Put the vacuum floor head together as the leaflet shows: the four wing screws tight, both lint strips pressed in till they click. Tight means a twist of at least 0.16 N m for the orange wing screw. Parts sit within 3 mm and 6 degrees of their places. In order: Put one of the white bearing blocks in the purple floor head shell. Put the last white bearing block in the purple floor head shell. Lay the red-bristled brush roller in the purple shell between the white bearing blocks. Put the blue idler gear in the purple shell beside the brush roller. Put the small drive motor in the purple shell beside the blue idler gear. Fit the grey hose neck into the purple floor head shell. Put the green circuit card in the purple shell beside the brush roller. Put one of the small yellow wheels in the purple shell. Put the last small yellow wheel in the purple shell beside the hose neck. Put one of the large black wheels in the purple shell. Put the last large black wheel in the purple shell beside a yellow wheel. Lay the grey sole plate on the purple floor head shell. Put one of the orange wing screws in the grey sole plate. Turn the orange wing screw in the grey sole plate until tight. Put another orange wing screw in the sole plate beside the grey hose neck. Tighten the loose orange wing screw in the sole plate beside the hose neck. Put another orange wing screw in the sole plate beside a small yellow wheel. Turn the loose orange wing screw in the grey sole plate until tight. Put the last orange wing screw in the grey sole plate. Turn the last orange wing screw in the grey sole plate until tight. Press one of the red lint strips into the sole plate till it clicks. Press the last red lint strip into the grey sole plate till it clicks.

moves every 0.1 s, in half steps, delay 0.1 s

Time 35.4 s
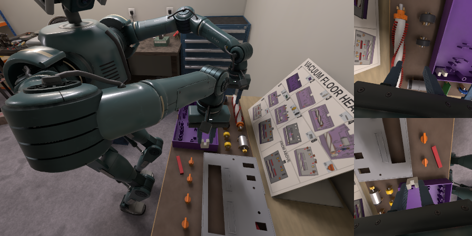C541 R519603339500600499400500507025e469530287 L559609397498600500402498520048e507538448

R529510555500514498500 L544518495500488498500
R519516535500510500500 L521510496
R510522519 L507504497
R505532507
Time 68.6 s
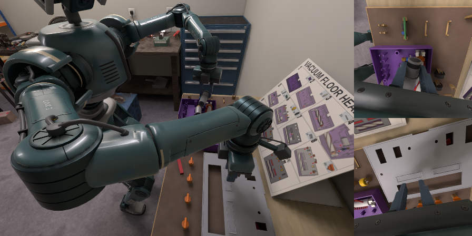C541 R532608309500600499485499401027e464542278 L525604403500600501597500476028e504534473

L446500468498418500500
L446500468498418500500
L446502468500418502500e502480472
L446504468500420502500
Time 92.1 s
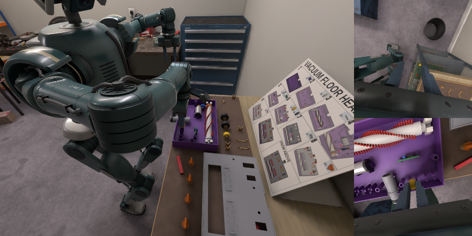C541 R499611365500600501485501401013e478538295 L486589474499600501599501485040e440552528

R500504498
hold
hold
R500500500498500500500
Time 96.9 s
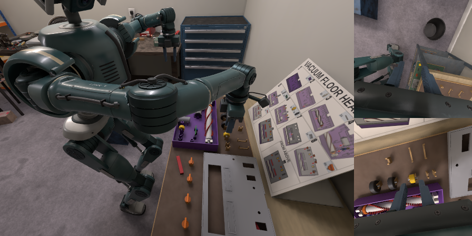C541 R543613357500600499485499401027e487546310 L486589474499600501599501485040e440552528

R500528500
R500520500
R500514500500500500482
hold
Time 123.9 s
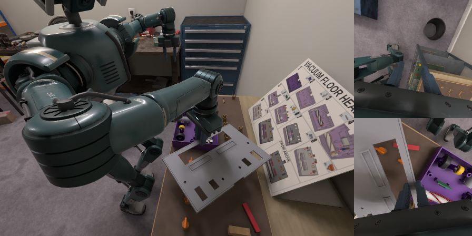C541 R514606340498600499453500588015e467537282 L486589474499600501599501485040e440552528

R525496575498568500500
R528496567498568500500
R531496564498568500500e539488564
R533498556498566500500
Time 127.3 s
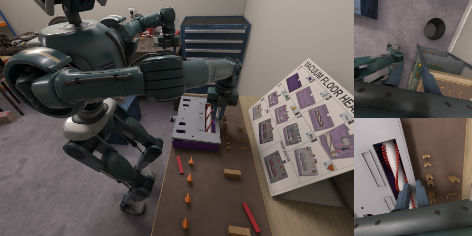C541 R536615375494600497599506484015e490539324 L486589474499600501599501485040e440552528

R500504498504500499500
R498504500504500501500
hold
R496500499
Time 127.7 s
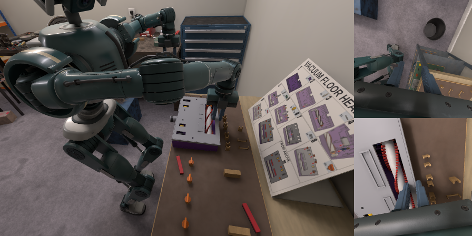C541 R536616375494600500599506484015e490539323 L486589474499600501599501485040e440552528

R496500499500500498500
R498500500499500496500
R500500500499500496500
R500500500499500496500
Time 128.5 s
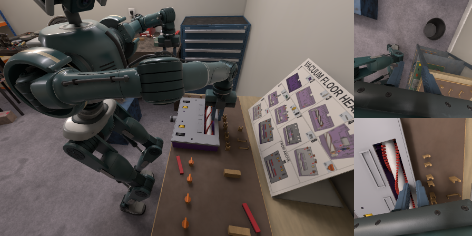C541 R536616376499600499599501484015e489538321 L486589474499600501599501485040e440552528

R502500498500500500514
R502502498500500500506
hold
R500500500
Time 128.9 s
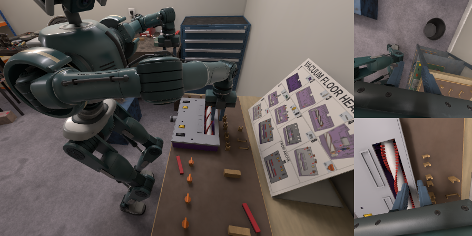C541 R536616375499600499599500484021e489538321 L486589474499600501599501485040e440552528

R500494502
R500486502
R500478500
R498474498500498500500
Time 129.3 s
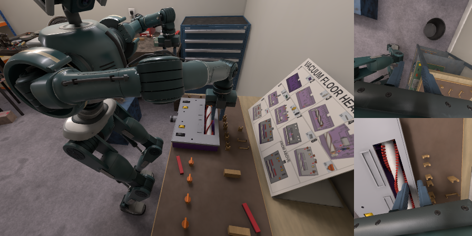C541 R536615376499600499599501484021e489538321 L486589474499600501599501485040e440552528

R495478493500488500500
R491482486500474500500
R486486479500458500500
R482490471502444500500
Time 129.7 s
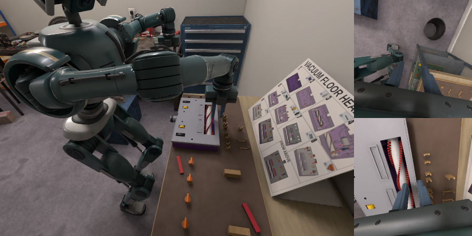C541 R535610374499600499600501493021e488535319 L486589474499600501599501485040e440552528

R477492464502434500500e485490458
R476492460500428500500
R476492460500424498500
R476494460500422500500
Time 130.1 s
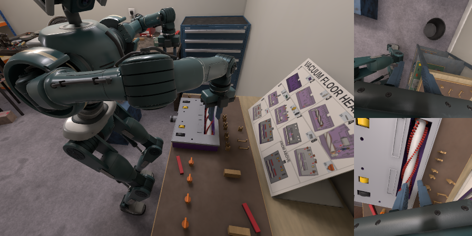C541 R530608366500600499589501545021e484533308 L486589474499600501599501485040e440552528

R474496460500424500500
R474496460500424500500
R474496460500424500500
R476498460500424500500
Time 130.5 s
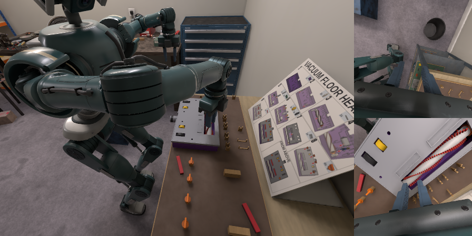C541 R524607358500600500552500586021e479534298 L486589474499600501599501485040e440552528

R476498460500422500500
R476500460500424500500e473502462
R474500458500422500500e471498463
R474502458500422500500
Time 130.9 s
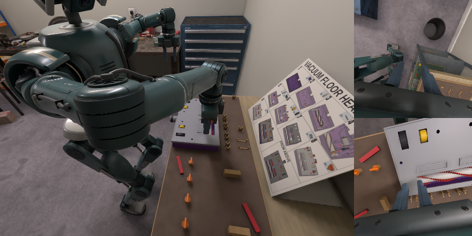C541 R520607350500600500505500600021e475535292 L486589474499600501599501485040e440552528

R474502460500424500500
R474504460500424502500
R474504460500424502500
R476506460500424500500
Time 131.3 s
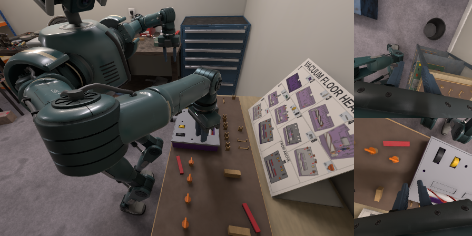C541 R513607340500600500445500583021e467536282 L486589474499600501599501485040e440552528

R476506460500424500500e467504470
R475508462500426500500
R479508465500432500500
R480510469500442500500
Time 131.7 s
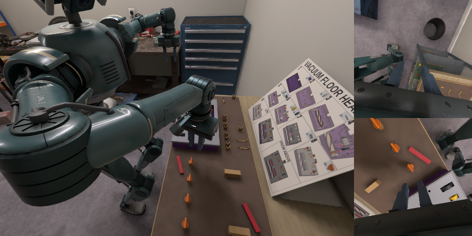C541 R508608332500600500410500543021e459538276 L486589474499600501599501485040e440552528

R486510479500458500500
R491512486500472500500
hold
R498504498500496500500
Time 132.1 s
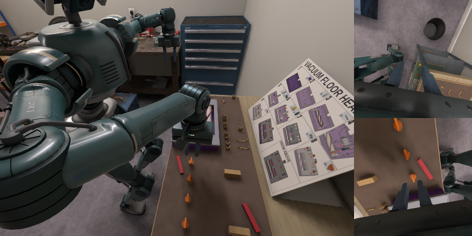C541 R506610328500600500401500517021e456540273 L486589474499600501599501485040e440552528

hold
hold
R500514500
R500530500
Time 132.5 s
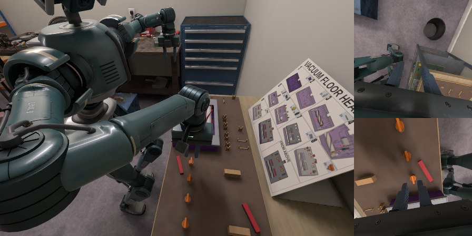C541 R506611328500600500401500515021e456540273 L486589474499600501599501485040e440552528

R500538500
R500536500498502500500
R500528500
R502518500500500500479
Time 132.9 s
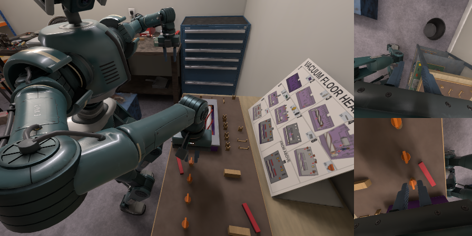C541 R505619328500600499401500516021e458543274 L486589474499600501599501485040e440552528

R500510500
hold
hold
hold
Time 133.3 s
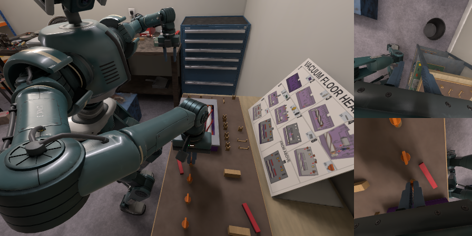C541 R505620328500600500401500516004e458544274 L486589474499600501599501485040e440552528

hold
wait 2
R500490500e498488500
R500476500
R500462502
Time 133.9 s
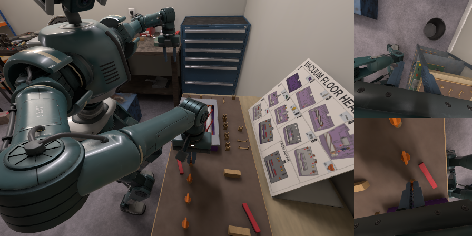C541 R505619328500600500401500516004e457542274 L486589474499600501599501485040e440552528

R500452500
R500446500
R499448504500498500500
R502460521500492500500
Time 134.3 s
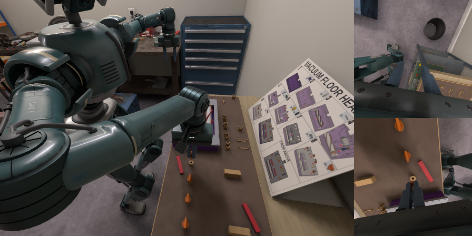C541 R506609328500600500401500516004e456538273 L486589474499600501599501485040e440552528

R506476540500484500500
R512484566500472500500
R514488587500462500500e558480551
R515490603500456500500
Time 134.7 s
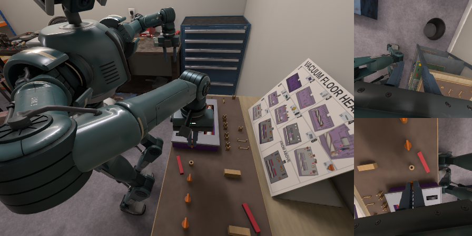C541 R507604339500600500400500500004e465535281 L486589474499600501599501485040e440552528

R516492614500452500500
R517494620500450500500
R517494618500450500500
R516498618502450500500
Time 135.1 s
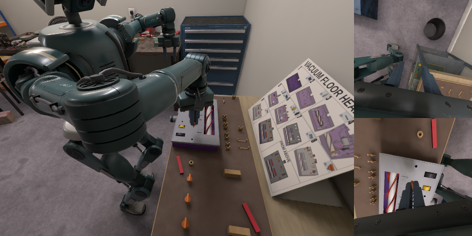C541 R511602362500600499406500466004e479534299 L486589474499600501599501485040e440552528

R517500620502448498500
R517502618502450498500
R516504616500450500500e534504610
R516506608500454500500
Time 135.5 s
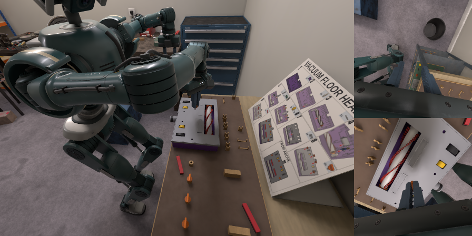C541 R514602384500600499422500437004e487536315 L486589474499600501599501485040e440552528

R514506595500460498500
R512510578502466498500
R510512557502474498500
R507514534500484498500
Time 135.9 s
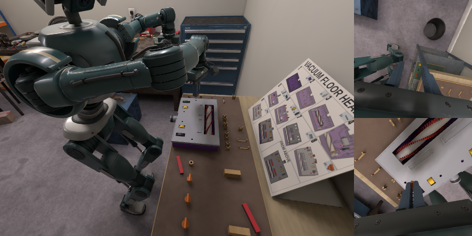C541 R517603405500600499445499417004e491538335 L486589474499600501599501485040e440552528

R504518519500492500500
R502522509
R502524502
R500516500
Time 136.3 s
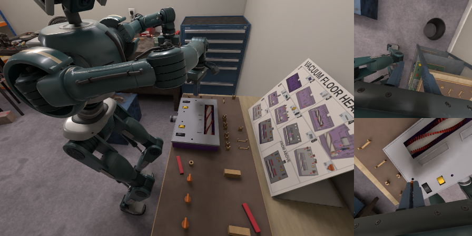C541 R518608410501600499452500412004e492542341 L486589474499600501599501485040e440552528

hold
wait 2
R500500498
R502502498500498500500
R502506498
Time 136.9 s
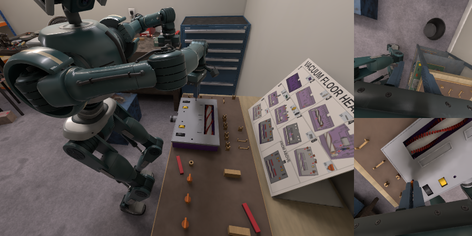C541 R518609410501600499452500412004e492542341 L486589474499600501599501485040e440552528

R500508500
R500508500
R500508500
R500510500
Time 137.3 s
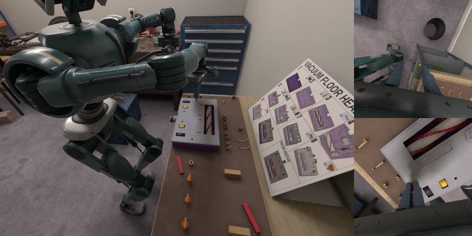C541 R518611410501600499452500412004e492543341 L486589474499600501599501485040e440552528

R500512500
R500510500
R500508498
hold
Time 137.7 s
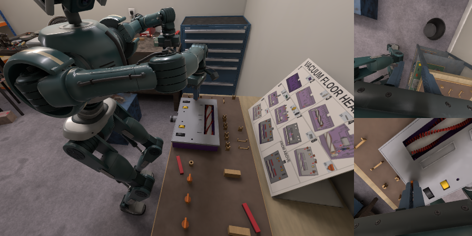C541 R518613410501600500452500412004e492544341 L486589474499600501599501485040e440552528

hold
hold
R500500498500550500500
R500500498500600500500
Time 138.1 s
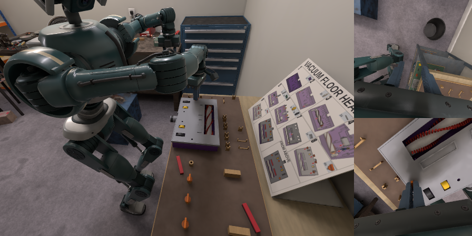C541 R517613410501600500441500419004e492544341 L486589474499600501599501485040e440552528

R500500498500620500500
R500500498500624500500
R500500500500624500500
R500500500500626500500
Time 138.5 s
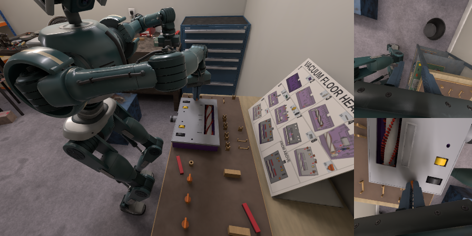C541 R517613410501600500400501495004e492542341 L486589474499600501599501485040e440552528

R500500500500622500500
R500500500500622500500e497482503
R500500500500624500500
R500500500500624500500
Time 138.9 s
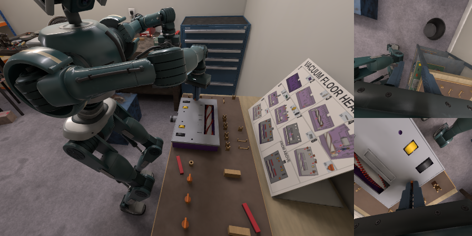C541 R517613410501600500434501575004e491539342 L486589474499600501599501485040e440552528

R500500500500622500500
R500500502500624500500
R500500502500624500500
R500500502500608500524
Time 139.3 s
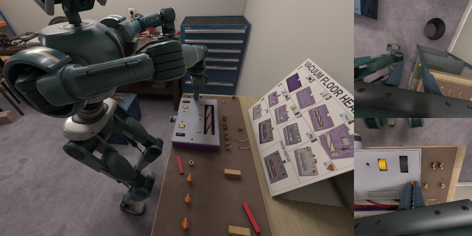C541 R517613410501600499517500598004e491537343 L486589474499600501599501485040e440552528

R500500502500522500500
R500498500500434500500
R500498498500388500500
R500500498500378500500
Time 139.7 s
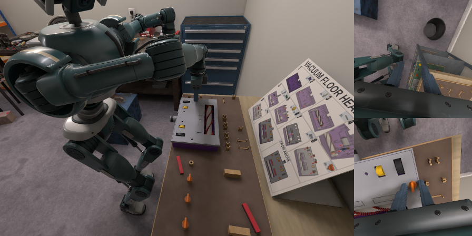C541 R517613410501600500493500600028e491538343 L486589474499600501599501485040e440552528

R500500498500376500500
R500498500500376500500
R500498500498376500500
R500500500500378500500
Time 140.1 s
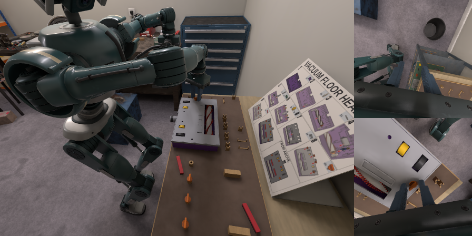C541 R517613410501600499417501556028e491541342 L486589474499600501599501485040e440552528

R500500500500378500500e500504498
R500500500500380500500
R500500500500378500500
R500502500500378500472
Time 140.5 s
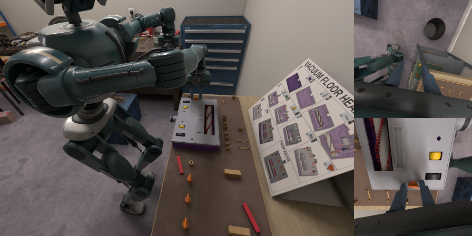C541 R517613410501600499404501471028e492542341 L486589474499600501599501485040e440552528

R500500500500376500500
R500500500500394500500
R500500500500478500500
R500500498500568500500
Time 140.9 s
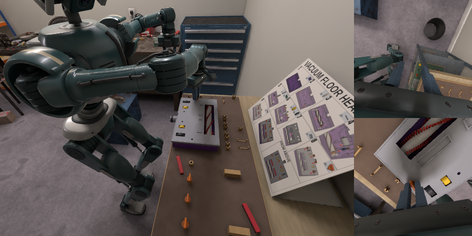C541 R517613410501600500439500421005e492544341 L486589474499600501599501485040e440552528

R500500500500614500500
R500500500500622500500
R500500500500624500500e498482508
R500500500500622500500
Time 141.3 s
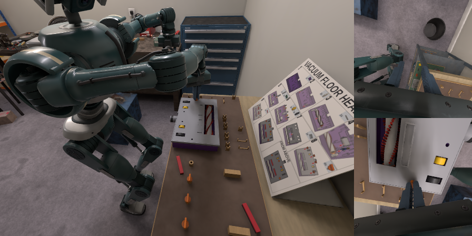C541 R517613410501600500401501484004e492543341 L486589474499600501599501485040e440552528

R500500500500622500500
R500500500500624500500
R500500500500624500500
R500500500500624500500
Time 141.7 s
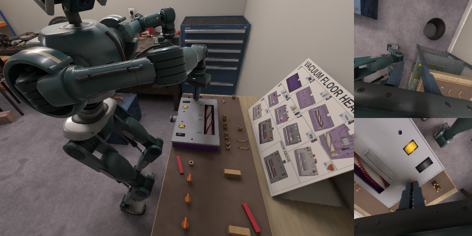C541 R518613410501600499426501567004e491540342 L486589474499600501599501485040e440552528

R500500500500622500500
R500500500500622500500
R500500502500624500500
R500500502500614498500
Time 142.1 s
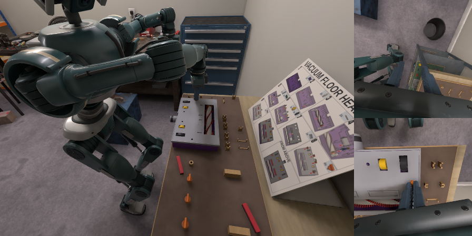C541 R518613410500600499517501599004e491537343 L486589474499600501599501485040e440552528

R500500502500574498500
R500500502500526500500
hold
hold
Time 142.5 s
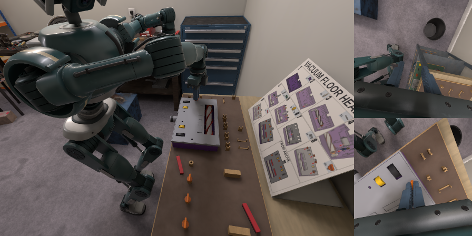C541 R518613410501600499548500588004e490536344 L486589474499600501599501485040e440552528

R500500502500450500524
R500500502500400500500
R500500500500378500500
R500500498500376500500
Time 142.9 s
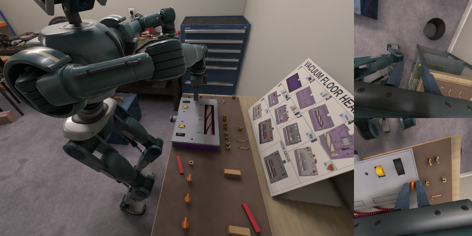C541 R517613411501600499504501600020e491537343 L486589474499600501599501485040e440552528

R500500498500378500500
R500500498500378500500
R500500500500376500500
R500500500500376500500
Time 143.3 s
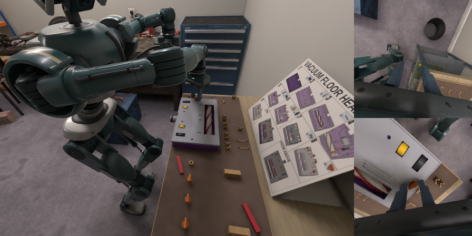C541 R517613410501600499417501556028e491541342 L486589474499600501599501485040e440552528

R500502500500378500500e500504498
R500500500500378500500
R500500500500378500500
R500500500500376500472
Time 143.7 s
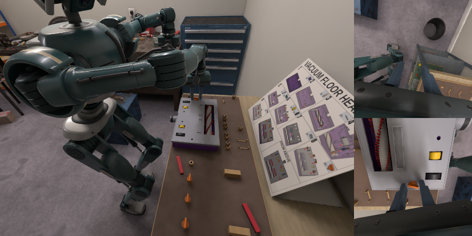C541 R517613410501600499405501470028e492543341 L486589474499600501599501485040e440552528

R500500500500378500500
R500500500500394500500
R500500500500476500500
R500500498500568500500
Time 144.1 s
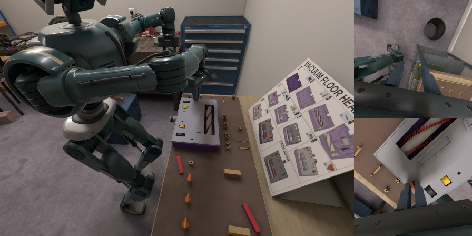C541 R517613410501600500439501421005e492544341 L486589474499600501599501485040e440552528

R500500500500614500500
R500500500500622500500
R500500500500622500500
R500500500500622500500e498482508
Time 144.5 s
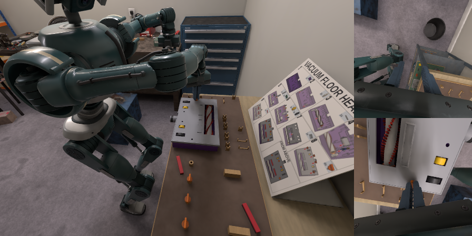C541 R517613410501600499400501494004e492543341 L486589474499600501599501485040e440552528

R500500500500624500500
R500500500500622500500
R500500500500622500500
R500500500500624500500
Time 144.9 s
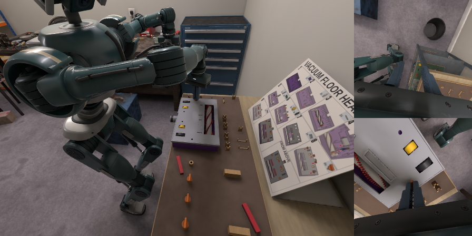C541 R517613410501600499426501567004e491540342 L486589474499600501599501485040e440552528

R500500500500622500500
R500500500500622500500
R500500502500624500500
R500500502500608498524
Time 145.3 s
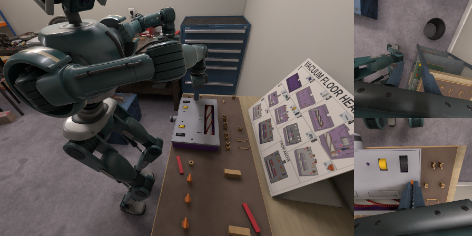C541 R518613410500600499506501600004e491538343 L486589474499600501599501485040e440552528

R500500502500524500500
R500500500500432500500
R500500498500386500500
R500500498500376500500
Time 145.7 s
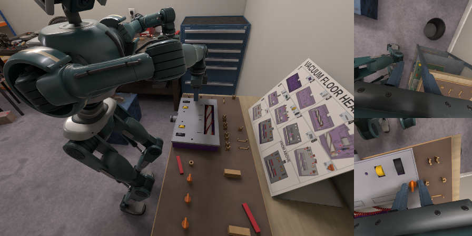C541 R517613410501600499493501600028e491538343 L486589474499600501599501485040e440552528

R500500500500376500500
R500500500500378500500
R500500500500376500500
R500500500500378500500
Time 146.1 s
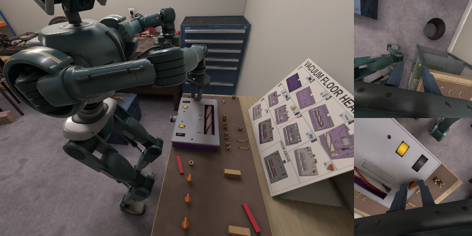C541 R517613410501600499425501566028e491541342 L486589474499600501599501485040e440552528

R500502498500376500500
R500500500500378500500
R500500500500380500500e500502500
R500500500500378500472
